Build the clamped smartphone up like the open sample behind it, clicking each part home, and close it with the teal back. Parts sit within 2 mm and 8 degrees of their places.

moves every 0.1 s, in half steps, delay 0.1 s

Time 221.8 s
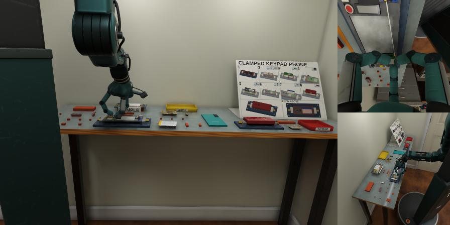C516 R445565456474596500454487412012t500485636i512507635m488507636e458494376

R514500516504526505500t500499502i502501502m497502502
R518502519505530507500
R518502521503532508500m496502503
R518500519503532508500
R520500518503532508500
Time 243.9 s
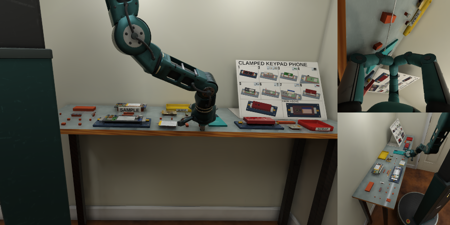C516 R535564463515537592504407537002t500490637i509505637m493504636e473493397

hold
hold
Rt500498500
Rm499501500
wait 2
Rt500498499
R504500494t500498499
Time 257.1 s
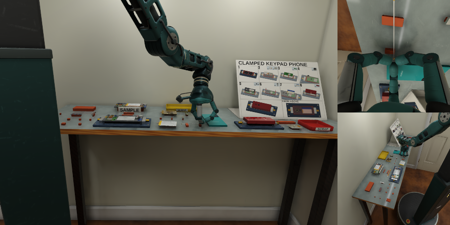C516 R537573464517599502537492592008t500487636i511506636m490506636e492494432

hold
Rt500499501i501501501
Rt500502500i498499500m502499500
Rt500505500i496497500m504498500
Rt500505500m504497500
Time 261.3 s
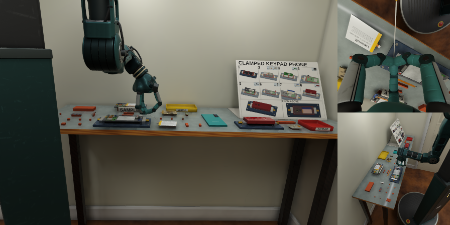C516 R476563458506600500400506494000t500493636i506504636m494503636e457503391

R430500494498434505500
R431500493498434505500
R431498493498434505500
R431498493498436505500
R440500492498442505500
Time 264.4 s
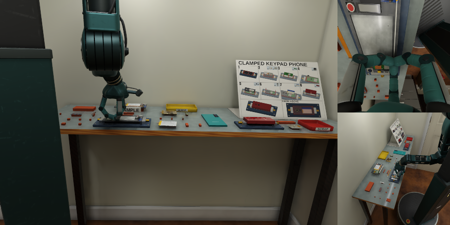C516 R445569455490600500455496411000t500493636i506504636m494503636e461502377

R500502500499500504500
R500502500500500506500
hold
R502500499499500504500
R500500500499500504500
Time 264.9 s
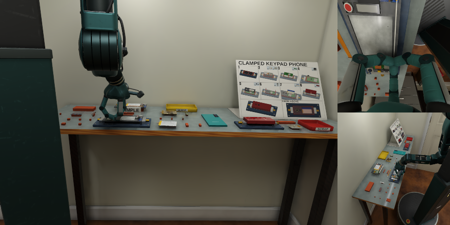C516 R445569455486599500455493411000t500493636i506504636m494503636e460502376

R500502500499500504500
R500502500501500504500
R502502499501500504500
R502500499500500506500
hold
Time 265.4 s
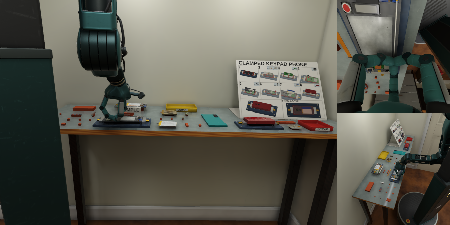C516 R445569455482598500456492411000t500493636i506504636m494503636e460502375

R501500502499500504500
R501502502499500504500t500507495i490494492m509495493
R500502500499500504500
R500502500499500504500
R500502500500500506500t500505496i493496494m507496495
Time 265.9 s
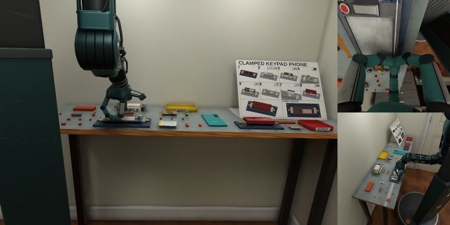C516 R445569455478598499456490411000t500493636i506504637m494503636e459502375

Rt500503498i495497497m505497497
hold
Ri496498497m504498497
Rt500501499i499499499m501499499
Rt500499500i501500500m500500499
Ri501501500m499500500
R502502499t500498500i502501500m499501500
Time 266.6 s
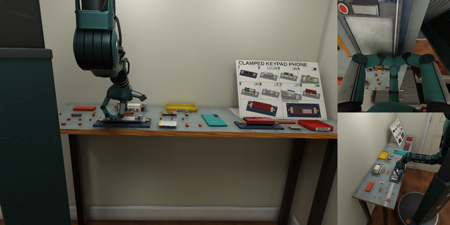C516 R445569455475597500456488411000t500492637i507504637m493504636e458502375

Rt500497500i503502500m498501500
Rt500494500i506503500m495503500
Rt500493500i508504500m494503500
Rt500493500i508504500
hold
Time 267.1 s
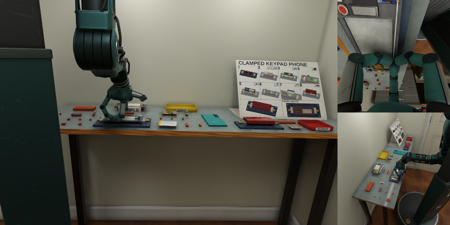C516 R445570455475597500456488411010t500487636i512507636m489506636e458502375

Rt500499500i502501501
R500496500i499499500
R500492500t500501500i498499500
R500488500i498499500
R500488500
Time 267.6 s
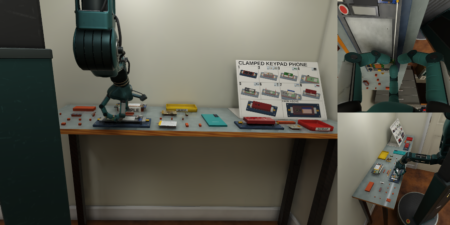C516 R445569455475597500456488411017t500483636i515509636m486508636e458502375

R500492500
hold
hold
hold
R500494500
R500490500500502500500t500502500i498499500m502499500
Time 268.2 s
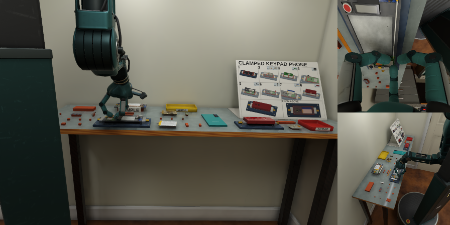C516 R445567455475597500456488411016t500484636i514508636m486508636e458501374

R508492499496512495500t500504500i496498500m504498500
R516498498494524489500t500504500i496498500
R520500501495530487500t500504500i496498500m504498500
R520502501495530487500t500504500i496498500m504498500
R522502501495530485500t500504500i496498500m504498500
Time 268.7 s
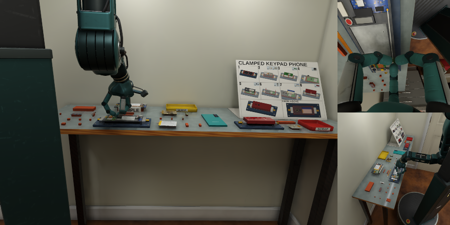C516 R448566455481598500443489419007t500488636i510506636m490506636e459502376

R521502499496530484500t500504500i496497500m504498500
R521502499497528486500t500504500i496497500m504498500
R521500499497528486500t500501500i499499499m501499499
R521502499497530486500t500503498i496498497m504498497
R518504498500528487500m505497497
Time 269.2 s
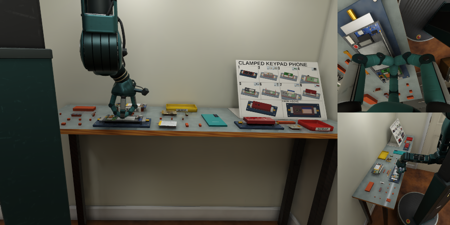C516 R454566455494600500422495437000t500492637i507504638m493504638e459502380

R511508500499518492500i495497497
R504512499
R501514497
R501516497
R499516498
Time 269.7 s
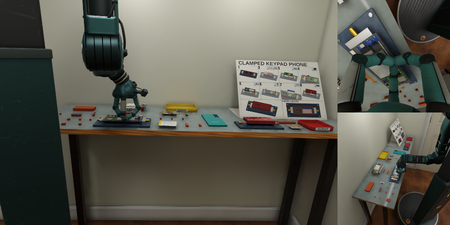C516 R457569454500600500414500449000t500492637i507504638m493504638e459503382

R501516497m504498497
R501522497t500506497i491495493m509495494
R501526497t500515489i480489481m519489482
Rt500522481i472484467m527484469
R502524495t500522480i472484466m528484467
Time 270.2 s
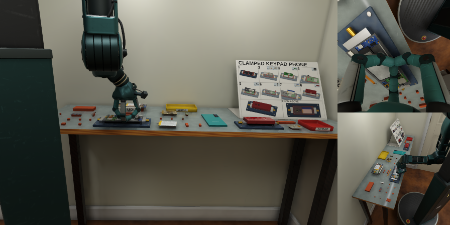C516 R457570455500600501414500449000t500493634i506504635m494504635e459503382

Rt500522481i472484467
hold
R502522495
R502510495
R502496495
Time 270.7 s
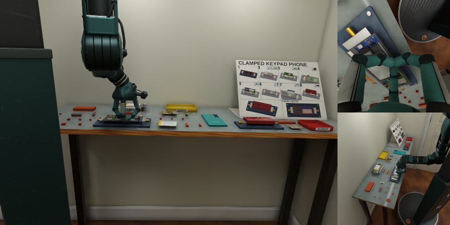C516 R457570455499600501414500449000t500494634i506503635m494503635e459503382

R503476497
R501458497
R499456498t500515486i479488476m521488476
R499468498t500502496i494496492m506496492
R500484500t500492501i506504500m494504500
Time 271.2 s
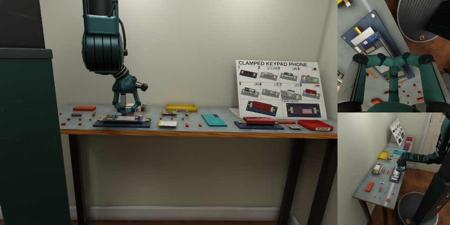C516 R457562454500600500414500449000t500494635i506503636m494503636e459503381

Rt500491502i508504501m492504501
hold
Rt500496501
hold
Rt500491507i507504507m492504507
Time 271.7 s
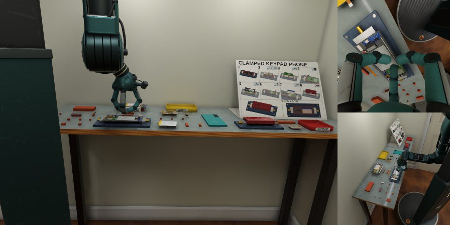C516 R457561454500600500414500449014t500485637i513508637m487508637e459503381

Rt500474515i525515516m475515516
Rt500449517i545526517m455526517
Rt500444509i547527509m453527509
Rt500460501i538522500m462522500
Rt500478497
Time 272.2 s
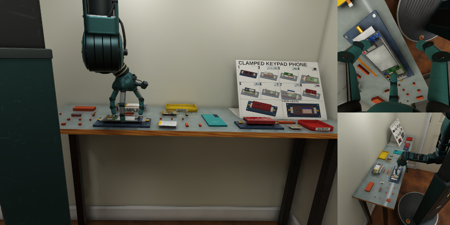C516 R457561454500600500414500449121t500429655i559534655m441534655e459503381

hold
hold
hold
hold
R509500501502502499500t500506500i498499500m503498500
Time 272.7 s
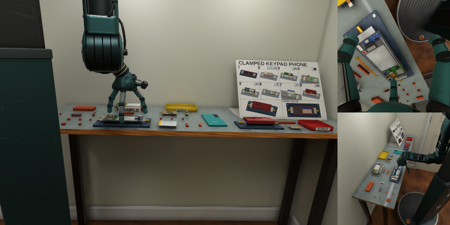C516 R457561454500600500414500449148t500416652i573542653m427542652e459503381

R518498502501506497500t500513500i493496500m508496500
R522498503499508498500t500512500i490494500m511494500
R525498504499510498500t500509500i490494500m510494500
R531498504501512496500t500506500i491495500m510494500
R537496503500514494500t500505500i491495500m510494500
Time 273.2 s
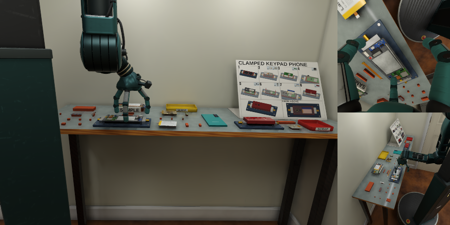C516 R462561454501600500411501454125t500430653i562536653m439535653e459503382

R542496504501514496500t500504500i490494500m510494500
R544496505501516496500t500505500i491495500m510494500
R549496506500518494500t500507500i490495500m510494500
R551496507502518493500t500508500i490494500m510494500
R551496507502518493500t500508500i490494500m510494500
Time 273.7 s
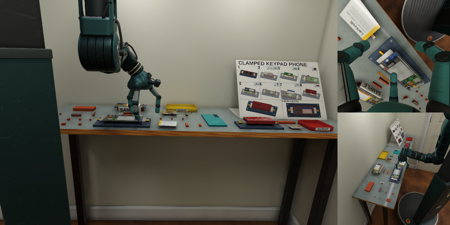C516 R474560456506600500405506468097t500439653i548528653m454527653e457503384

R551496507502520493500t500508500i491495500m504498500
R553496506502520493500t500508500i496497500m504498500
R553496504502518493500t500508500i497498500
R551496507502518493500t500501500m501499500
R550496507502518493500t500511498i484491496m516491496
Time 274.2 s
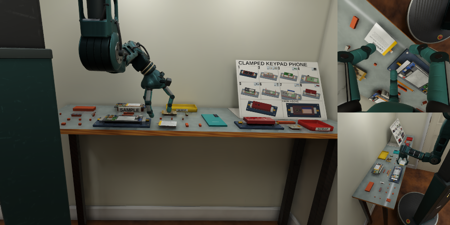C516 R489559457511599500402511485076t500451653i539522653m461522653e456503389

R544496505502516495500t500502500i499499500m501499500
R542496504502514495500t500505500i502501500
R537496503501514496500
R532498505501512496500
R523502504501508497500
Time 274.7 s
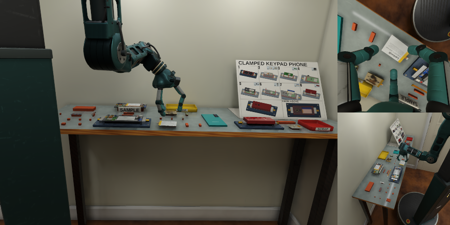C516 R500558459515599499401515500069t500456653i537521652m463521652e457503394

R518506502501506497500
R511508500501504497500
R506510500
hold
R503502501
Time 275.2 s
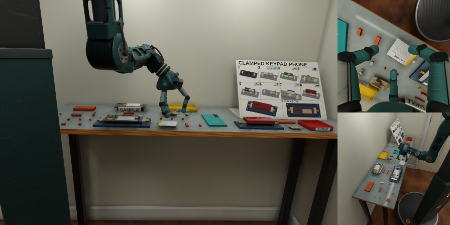C516 R504560459517599499402517504070t500457653i537521652m463521653e458503397

hold
R500500500500502500500
hold
hold
R497516499
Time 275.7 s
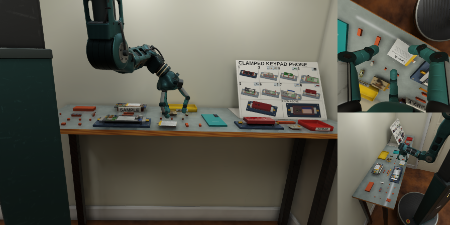C516 R504560459517599499402517504070t500457653i537522652m463521653e458503397

R495530498500502500500
R496532495499504498500
R499526496
R500524500500502500500
R503520501
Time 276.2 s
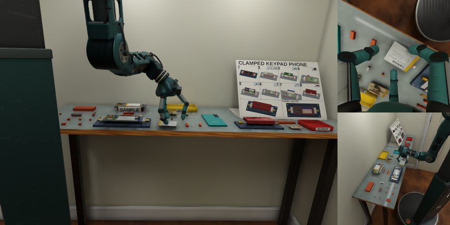C516 R503566458518598499402518506070t500457653i537522652m463521653e458503397

R502512499
hold
hold
R500500500t500503500i498499500m502499500
Rt500508500i493496500m507496500
Rt500502500i499499500m502499500
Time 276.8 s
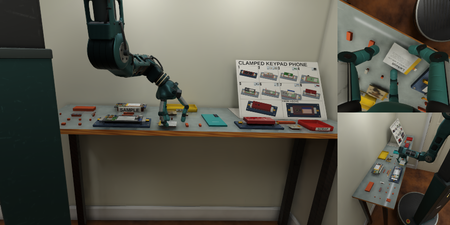C516 R503569458518598499402518507068t500458653i537521652m464521653e458503398

Rt500505499i493496499m507496499
Rt500507499i491495498m509495498
Rt500508498i490494497m510494497
Rt500506498i490494497m510494497
Rt500504499i489494497m511494497
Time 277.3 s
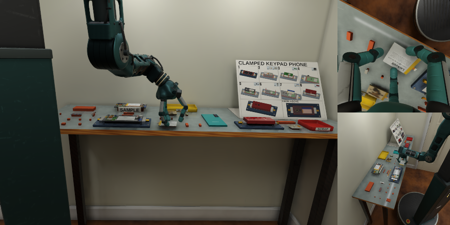C516 R503568458518598499402518507054t500467651i532519652m468518652e458503398

Rt500503499i488493496m512493496
Rt500503499i487492496m513492496
Rt500503499i485492495m514492495
Rt500503499i484491495m516491495
Rt500503499i483490494m517490494
Rt500503499i482490494m518490494
Rt500503499i481489493m519489493
Ri480489493m520489493
hold
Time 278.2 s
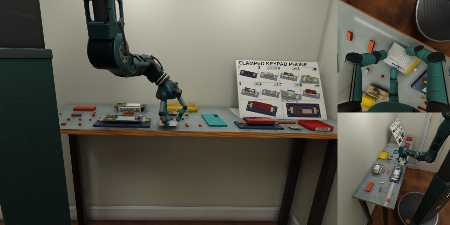C516 R503568458518598499402518507048t500477648i532519652m468518652e458503398

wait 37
R500486500
R500470500
R496462501
R490462502
R477472502500498500500
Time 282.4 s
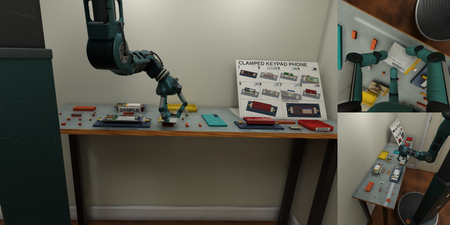C516 R503563459518598499402518507048t500477648i532519652m469518652e458503397

R463484505
R447490507499496498500
R431492508499496498500
R412494511500494500500
R402494512500494500500
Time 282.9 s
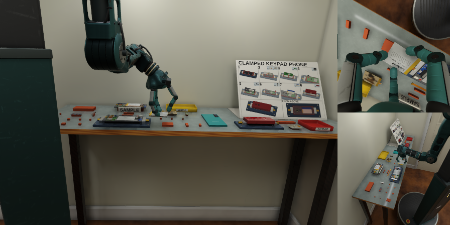C516 R492559460519598499402519504048t500477648i532519652m469518652e457503396

R398494512500494500500
R402494512500494500500
R413494513
R429498509499496503500
R453506506
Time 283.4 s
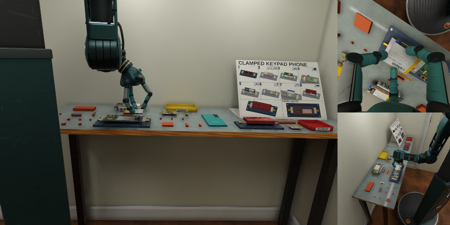C516 R466557463520598500402520499048t500477648i532519652m469518652e455503399

R475514503
R492510501
R498504501
hold
hold
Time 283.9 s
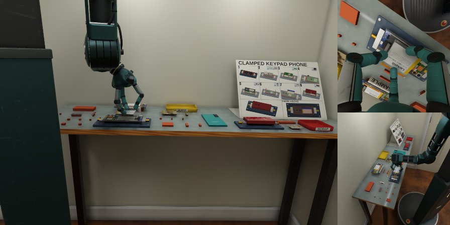C516 R460559464519598500402519498048t500477648i532519652m469518652e453503401

R500510500501498497500
R500520500
R500520500
R501514502500498500500
R500512500
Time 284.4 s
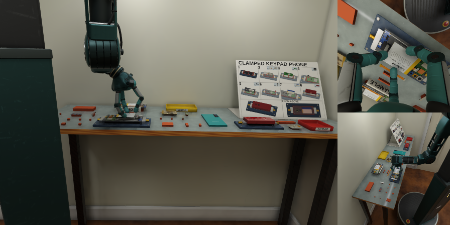C516 R460562464521598501402521497048t500477648i532519652m469518652e453503401

R500510500
R500506500t500496501i486492495m514492495
Rt500488504i496497499m504498499
Rt500483504i503502500m496502500
Rt500486503i504502500m495503500
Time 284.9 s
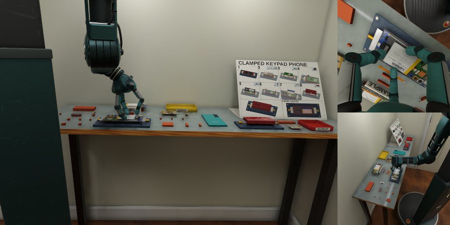C516 R460564464521598501402521496053t500470651i532519652m469518652e453503401

Rt500492501i504503500m494503500
Rm497502500
hold
hold
Ri501501501
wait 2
R500494500
R500488500t500503500i498499500m502499500
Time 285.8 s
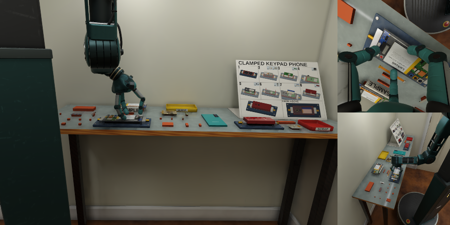C516 R460564464520598501402521496066t500459652i535520652m464521652e453503401

R497490499501500504500t500508500i492496500m507496500
R493496498501500508500t500511500i490494500m510494500
R491502499500500511500t500504499i494496498m506497499
R492502501500500511500t500518494i477487490m523487491
R490502502498500511500t500502500i498499500m502499500
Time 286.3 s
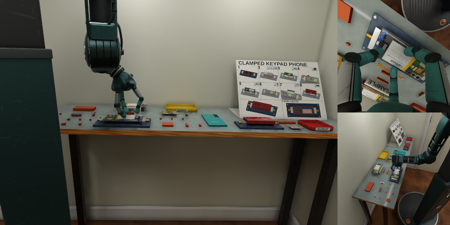C516 R458563464516599501401516497048t500468652i528516653m471516652e454503400

R489502500498500511500t500510497i488493496m512493496
R491502499500500511500t500494503i509505504m492504504
R493502498500500511500
R491500499500500511500
R491502499500500511500
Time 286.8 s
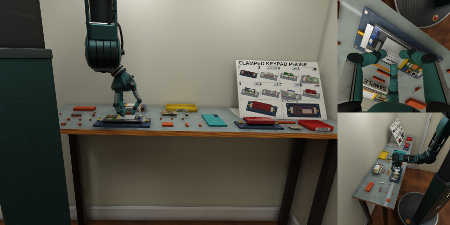C516 R456563464505600500400505496036t500473651i522513651m478513651e454503400

R496508499i501501501
R499514498
R499516498
R499518498
R499522498
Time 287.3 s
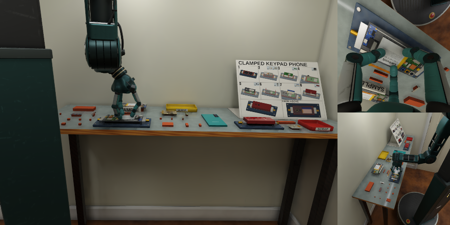C516 R454565464501600500400501496042t500471652i526515652m475515652e454503400

R499526498
R499528498498500501500
Rt500505499i494496499m506496499
Rt500511497i487492496m513492496
Rt500517494i479488491m521488491
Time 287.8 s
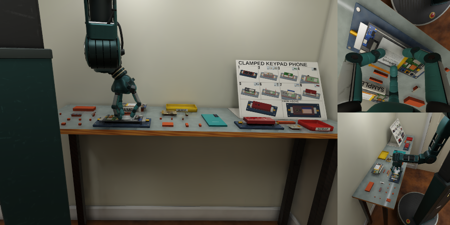C516 R454565464501600501400501496042t500471652i525515651m475515651e454503400

R497524497t500522491i476486487m524486487
R491504499499496503500t500532483i470483477m530483476
R491484503499490503500t500530482i472484475m528484475
R490478514500478500500t500522487i473484477m527484476
R487488522501466496500i473484476m528484475
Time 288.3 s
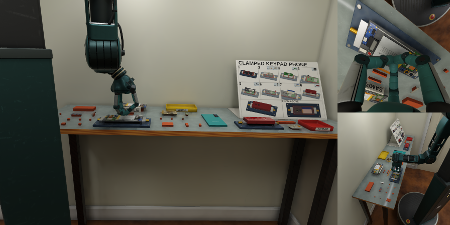C516 R454565464501600500400501491000t500493643i505503642m495503643e454503400

R483498530500450494500t500488509i510506510m490506509
R480504537499440492500t500492507i508505509m492505508
R475504543498434490500i507504507m493504507
R473504544496432489500t500505499i497498499m504498499
R481502530497452492500t500500501i501500501m500500501
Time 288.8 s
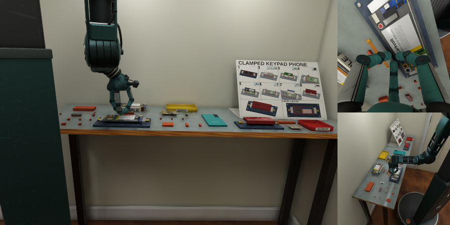C516 R448565474509600501418508444012t500485652i512507652m488507652e453503401

Rt500499501
Rm497502502
hold
R499502503500496500500
R496504506499492498500
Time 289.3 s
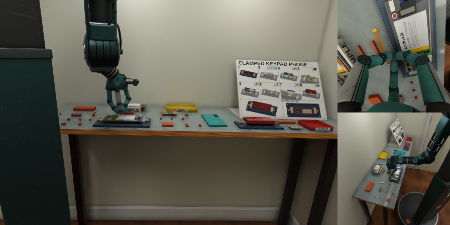C516 R447565476511599501427509432012t500486653i512507652m488507652e452502402

R495508508499486496500
R493510511497480497500
R491512516497474497500
R489514517499472496500
R489516517499472496500
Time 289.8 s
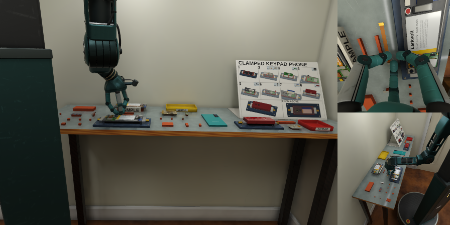C516 R445567479514599501441509420012t500486653i512507653m488507652e452502404

R491514516496472495500
R493512515496474495500
R492512514499478496500
R495516508499484498500
R496522506
